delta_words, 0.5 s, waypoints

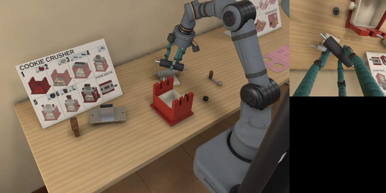R 129 721 1052, -23 97 12, -10 10 -99, 54. Base. Camera 872, -1 67 74, 100 1 0

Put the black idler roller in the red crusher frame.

R left 9 up 59 near 101 tipnear 24 cw 22 tipleft 12 close 10 B500500500
